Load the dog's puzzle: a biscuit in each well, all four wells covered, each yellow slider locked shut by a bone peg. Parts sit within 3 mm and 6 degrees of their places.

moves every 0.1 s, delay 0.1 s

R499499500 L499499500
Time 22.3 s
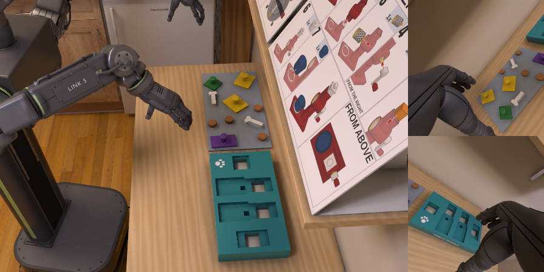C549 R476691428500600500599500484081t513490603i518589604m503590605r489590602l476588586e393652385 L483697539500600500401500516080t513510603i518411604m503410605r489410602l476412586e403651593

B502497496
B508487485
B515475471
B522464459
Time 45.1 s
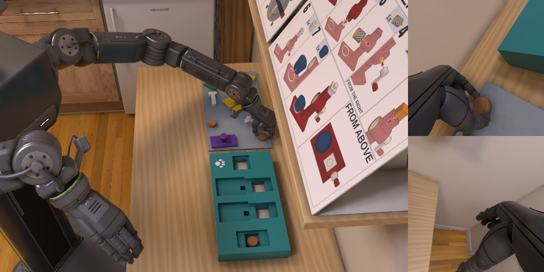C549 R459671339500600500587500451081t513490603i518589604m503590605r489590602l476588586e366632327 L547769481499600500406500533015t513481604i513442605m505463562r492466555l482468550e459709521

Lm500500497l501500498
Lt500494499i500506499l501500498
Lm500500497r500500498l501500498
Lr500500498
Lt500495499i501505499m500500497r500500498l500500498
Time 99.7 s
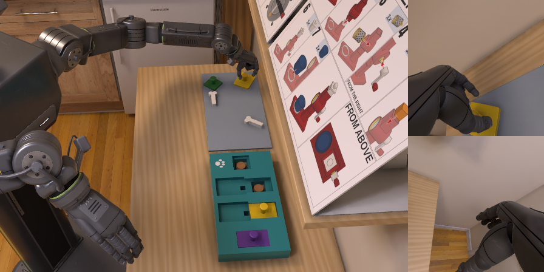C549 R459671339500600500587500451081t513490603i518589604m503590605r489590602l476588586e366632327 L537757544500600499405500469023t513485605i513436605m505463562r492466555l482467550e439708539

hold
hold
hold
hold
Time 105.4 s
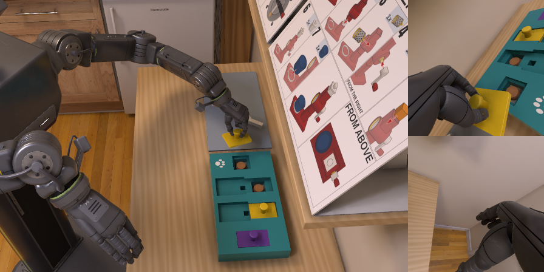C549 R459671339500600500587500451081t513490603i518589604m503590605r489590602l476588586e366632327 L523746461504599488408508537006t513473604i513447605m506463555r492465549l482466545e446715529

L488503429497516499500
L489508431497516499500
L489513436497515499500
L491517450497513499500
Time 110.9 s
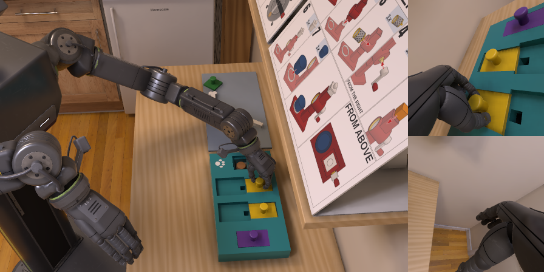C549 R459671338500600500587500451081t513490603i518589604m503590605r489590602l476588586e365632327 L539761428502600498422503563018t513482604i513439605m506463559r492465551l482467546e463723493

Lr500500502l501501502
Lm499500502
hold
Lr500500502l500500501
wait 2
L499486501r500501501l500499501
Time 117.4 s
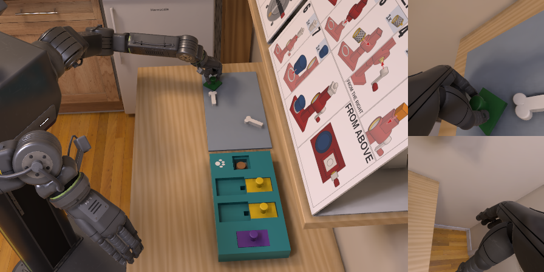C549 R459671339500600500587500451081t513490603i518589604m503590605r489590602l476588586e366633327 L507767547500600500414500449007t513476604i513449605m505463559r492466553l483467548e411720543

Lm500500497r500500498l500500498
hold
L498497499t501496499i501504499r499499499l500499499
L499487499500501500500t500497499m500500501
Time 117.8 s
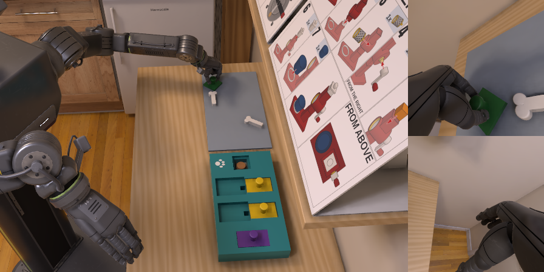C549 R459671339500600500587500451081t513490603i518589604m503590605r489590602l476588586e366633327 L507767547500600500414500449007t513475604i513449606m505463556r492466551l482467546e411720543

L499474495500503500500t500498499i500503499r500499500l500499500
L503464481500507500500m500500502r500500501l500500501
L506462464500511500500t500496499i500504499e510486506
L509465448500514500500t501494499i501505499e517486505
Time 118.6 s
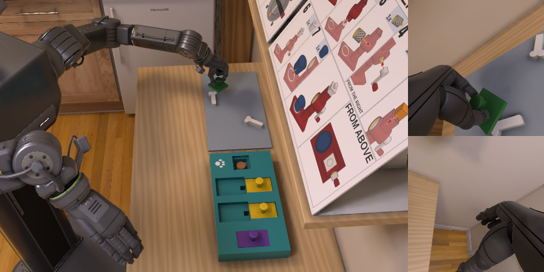C549 R459671339500600500587500451081t513490603i518589604m503590605r489590602l476588586e366632327 L512750523500600501405500469007t513475604i513449605m505463557r492466550l482466546e420710546

L512488429499517500500e541471498
L513489428499517500500e546468494
L513491429499517500500e550459491
L512493433499516500500e549459487
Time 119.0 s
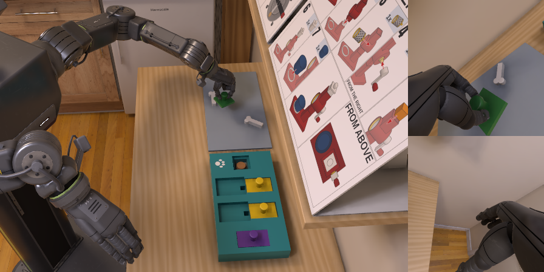C549 R459671339500600500587500451081t513490603i518589604m503590605r489590602l476588586e366632327 L516747503500600500401500485007t513476604i513449605m505463556r492465550l482466545e430704546

L510495441499514500500e540482482
L510497444500513500500e531516475
L511498440499514500500
L513500433499516500500
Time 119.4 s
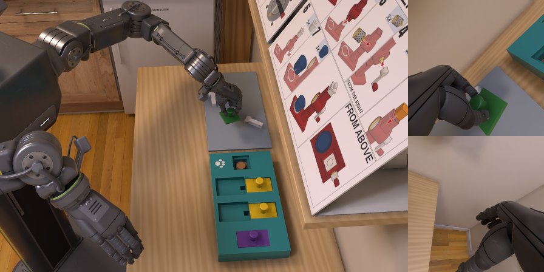C549 R459671339500600500587500451081t513490603i518589604m503590605r489590602l476588586e366632327 L520746482499600500400499502007t513476604i513449605m505463556r492465550l482466545e445701538

L514502427499517499500e531543450
L513507427500517499500e530532450
L512512430500517499500
L510517442500515499500
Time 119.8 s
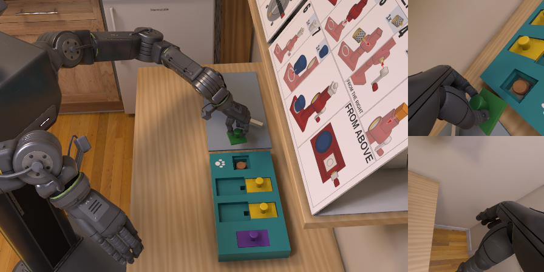C549 R459671339500600500587500451081t513490603i518589604m503590605r489590602l476588586e366632327 L524748462499600500402499518007t513476604i513449605m505463556r492465550l482466545e452711527

L507521459500512499500
L503519475499508499500
L501513489
Lt501494498
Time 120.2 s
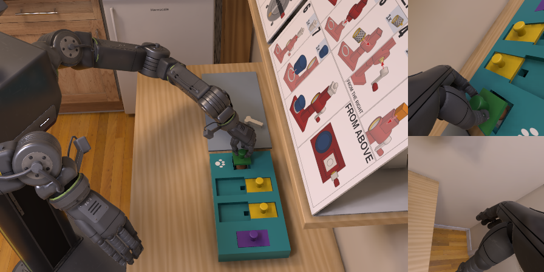C549 R459671338500600500587500451081t513490603i518589604m503590605r489590602l476588586e365632327 L527754449500600500405500531007t513476604i513449605m505463556r492465550l482466545e457718515

L499503499
hold
hold
hold
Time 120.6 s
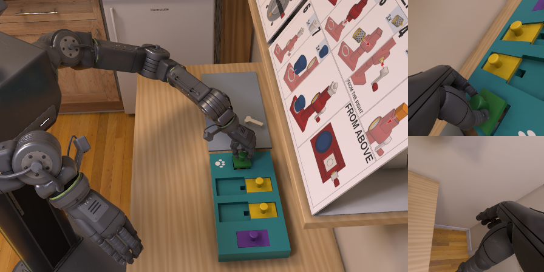C549 R459671338500600500587500451081t513490603i518589604m503590605r489590602l476588586e365632327 L527756448500600500405500531006t514475604i513449605m505463556r492465550l482466545e457718515

L498500500500501499500
L498502501500503496500
L497504501500503496500
L498506501
L498506501500501498500
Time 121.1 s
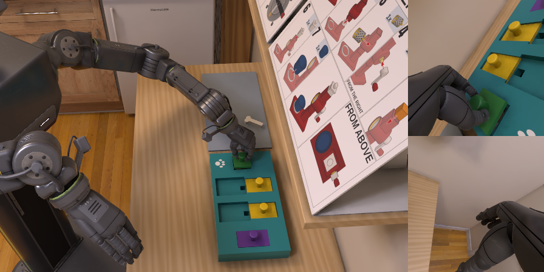C549 R459671339500600500587500451081t513490603i518589604m503590605r489590602l476588586e365632327 L527756448503600500406503533006t514475604i513449605m505463556r492465550l482466545e456719516

L499507501
L499507501
L499506500
hold
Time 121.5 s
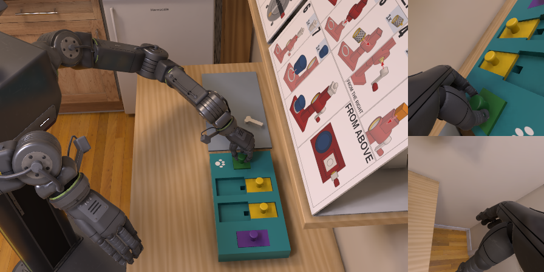C549 R459671338500600500587500451081t513490603i518589604m503590605r489590602l476588586e366632327 L527759449504600500406504534006t514475604i513449605m505463556r492465550l482466545e456719516

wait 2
Lt500496499i500505499
Lt500499500i500502500
Lt500501500i500499500
Lt500501500i500499500
Lt500502500i500498500
Lt500503500i500497500
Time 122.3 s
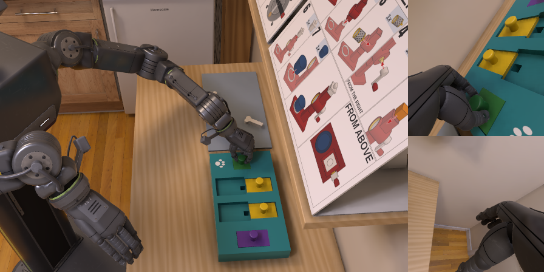C549 R459671338500600500587500451081t513490603i518589604m503590605r489590602l476588586e366632327 L527760449504600500406504534009t513477604i513447606m505463556r492465550l482466545e455720516

Lt500506500i500493500m500500501r500500501l500500501
Lt500506500i500492499m500500502l500501502
Lt500504500r500500503l501501502
Li499496500m500500505l501501502
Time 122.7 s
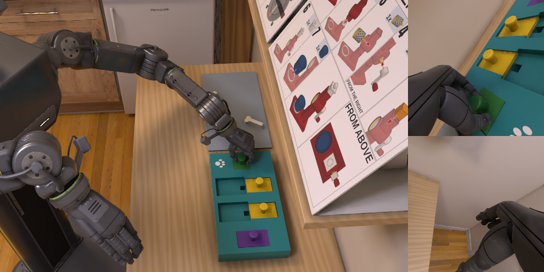C549 R459671338500600500587500451081t513490603i518589604m503590605r489590602l476588586e366632327 L527760449504600500406504534017t513482604i513440605m505463557r492465550l482467547e455720516

hold
Lr500500502l500500502
Lm500500502
hold
Li500501500r500500501
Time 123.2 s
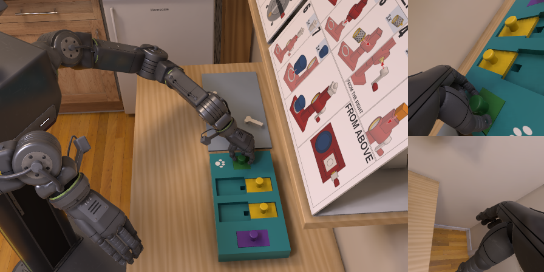C549 R459671338500600500587500451081t513490603i518589604m503590605r489590602l476588586e366632327 L527760449504600500406504534020t513483604i512438606m505464562r492465554l482468550e455720516

Lr500501501l500500501
hold
L499497500
L499486500r500501501
L499475503499499500500t499501501i500501500
L502471513494490502500t499500501
L505474526489480504500
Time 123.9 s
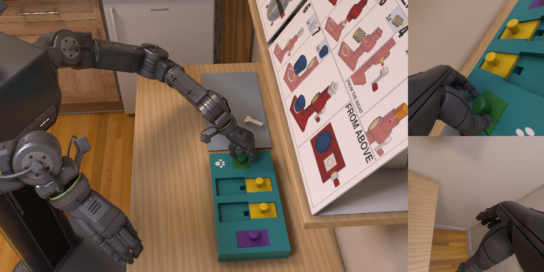C549 R459671338500600500587500451081t513490603i518589604m503590605r489590602l476588586e366632327 L527757449504600500406504534020t513484604i512438606m505464562r492466555l482468550e456719516

L507481537484472504500t500499500
L509489544482468503500
L509495548481466501500
L510499549481465500500e481495524
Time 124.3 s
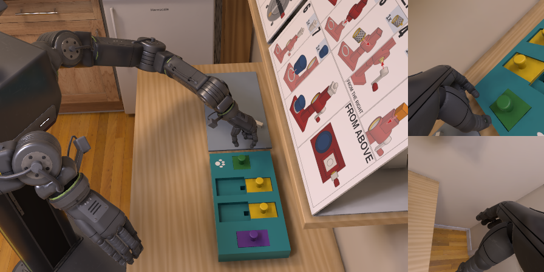C549 R459671338500600500587500451081t513490603i518589604m503590605r489590602l476588586e365632327 L529750458502599486400503509019t512483605i513438606m505464562r492467556l482468550e453716522

L509502549481465498500
L509504549481465496500
L508506548481466494500
L507509548482466492500
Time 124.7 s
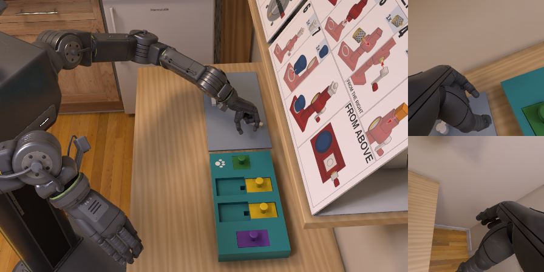C549 R459671339500600500587500451081t513490603i518589604m503590605r489590602l476588586e366632327 L533750473512594467405502470019t512483605i513438606m505464562r492467556l482468550e447715529

L507512547483466490500
L506514546484465489500
L505518542485466488500
L504521538487468487500
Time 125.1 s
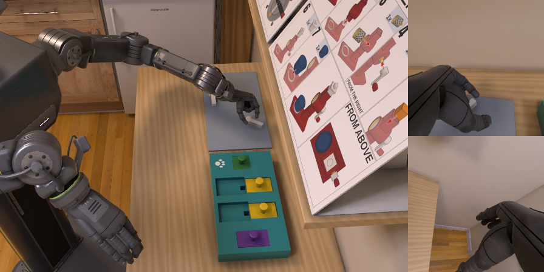C549 R459671339500600500587500451081t513490603i518589604m503590605r489590602l476588586e366632327 L536753487535584458422501437019t512483605i513438606m505464562r492467556l482468550e438720532

L503523528490473488500
L501521518493478490500
L499515508
hold
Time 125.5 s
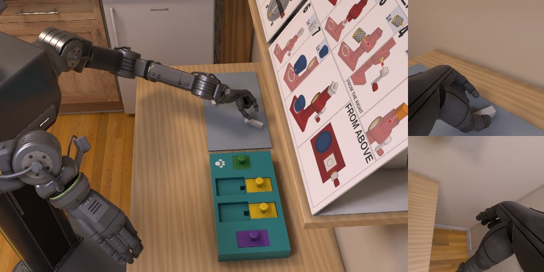C549 R459671339500600500587500451081t513490603i518589604m503590605r489590602l476588586e366632327 L539759498557573462445500416019t512483605i513438606m505464562r492467556l482468550e432731526

hold
hold
L499500500500499500500
hold
